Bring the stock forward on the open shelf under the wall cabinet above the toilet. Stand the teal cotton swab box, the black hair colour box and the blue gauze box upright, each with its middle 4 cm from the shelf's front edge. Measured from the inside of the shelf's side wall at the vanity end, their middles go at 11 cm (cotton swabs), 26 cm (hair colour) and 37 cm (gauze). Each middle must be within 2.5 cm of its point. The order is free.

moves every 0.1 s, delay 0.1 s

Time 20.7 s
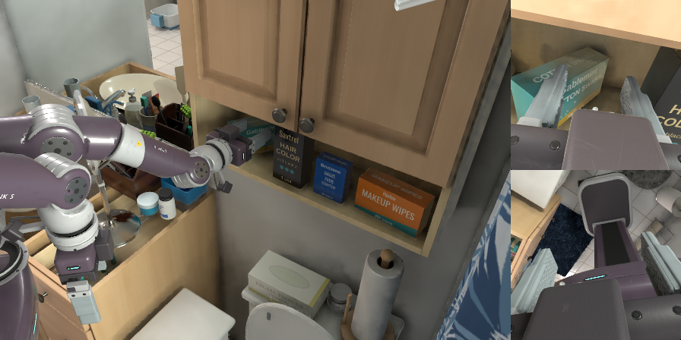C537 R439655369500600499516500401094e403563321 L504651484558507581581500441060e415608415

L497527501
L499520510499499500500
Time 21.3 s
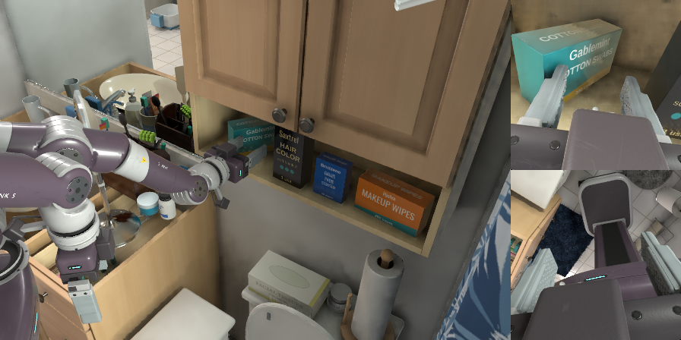C537 R440655369500600500516500401094e403563321 L502662486557508582582500443060e417614417

L492500521500493500500
L493501521500492500500
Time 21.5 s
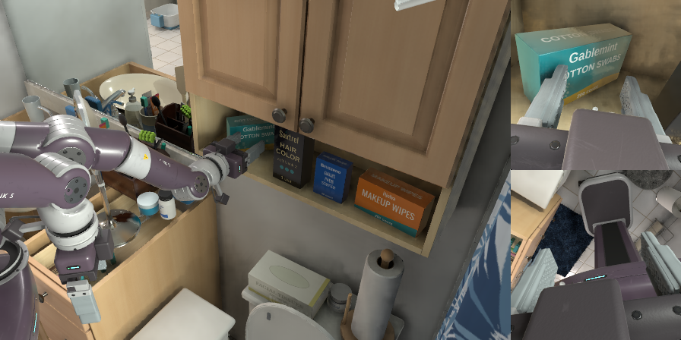C537 R439655369500600500516500401094e403563321 L501662490554508584584500446060e418615419

Re505500500 L495501521500493500500e513513504
L497501521500493500500e515513505
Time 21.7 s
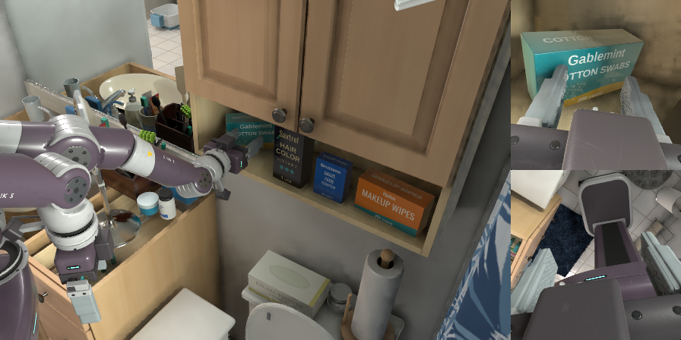C537 R439655369500600500516500401094e403563321 L500662495548508587587500451060e419615420

L497500521500493500500e518511507
Re505501500 L498500520500493500500e517511506
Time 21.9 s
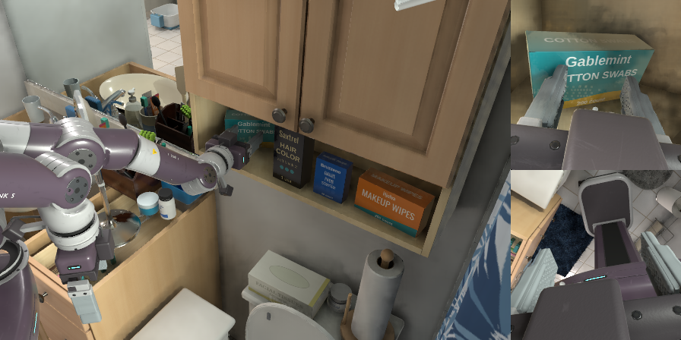C537 R440655369500600500516500401094e403563321 L500662499544508589590500456060e421618422

L499499517500495500500
L497491506500497500500
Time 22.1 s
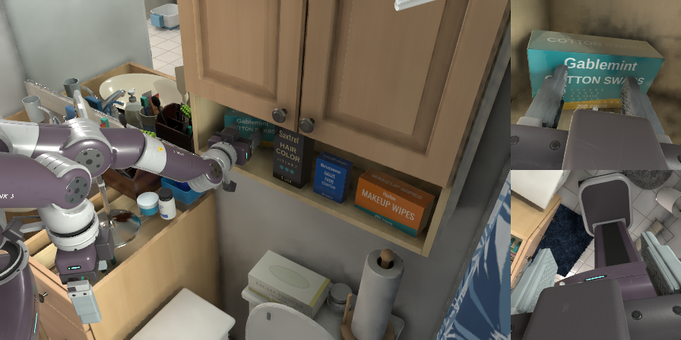C537 R440655369500600500516500401094e403563321 L500662504539508592592500461060e423620424

L494482495
L494473493500500499500
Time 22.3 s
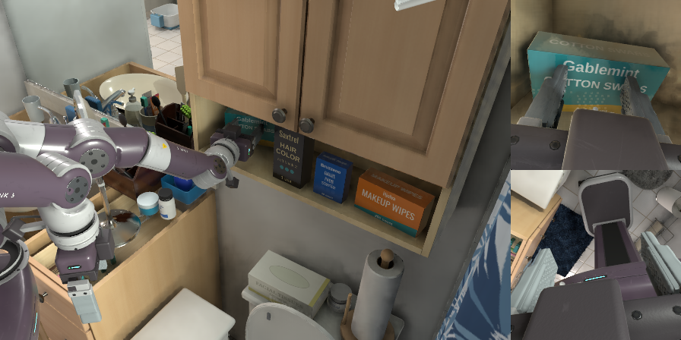C537 R440655369500600499516500401094e403563321 L500660506537509593593500463060e424619424

L496471497
L497481501
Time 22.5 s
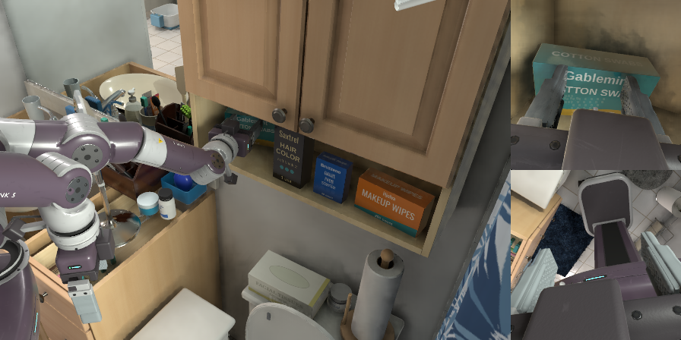C537 R440655369500600499516500401094e403563321 L499655504537508593593500463060e422615423

hold
L499501502
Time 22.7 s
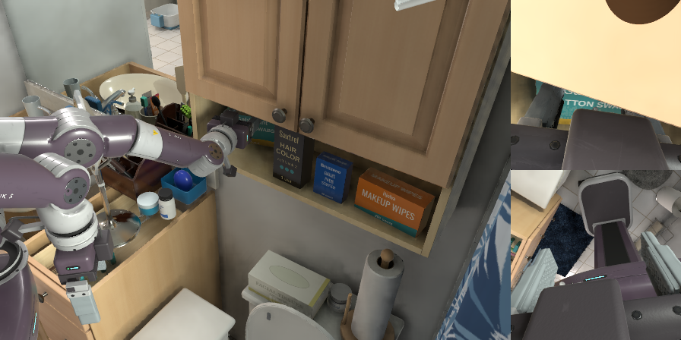C537 R439655369500600500516500401094e403563321 L499649503537508593593500463060e421612422

hold
L498501503
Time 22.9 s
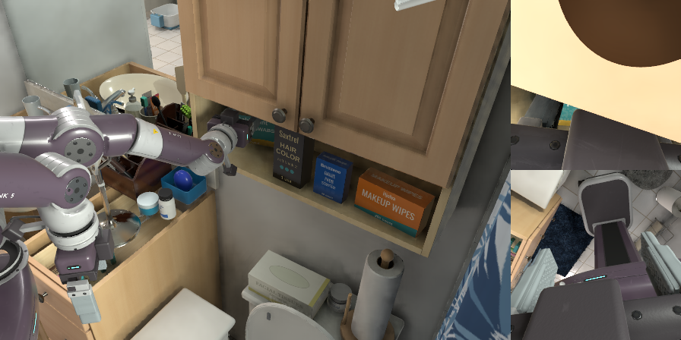C537 R440655369500600499516500401094e403563321 L499650504537508593593500463060e421612422

L498501514500498500500
L500502527499495500500
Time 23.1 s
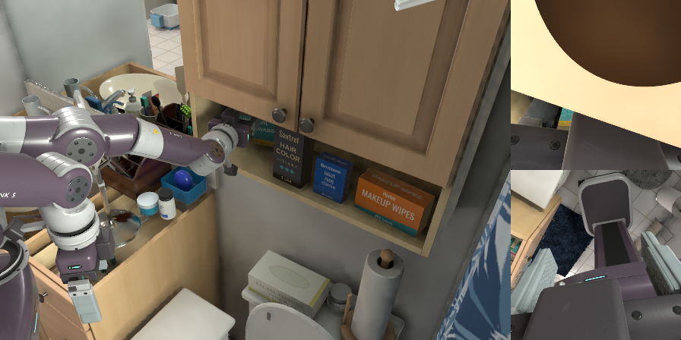C537 R440655369500600499516500401094e403563321 L499650504537508593593500463060e421613422

L502503535499494500500
L502504536499495500500
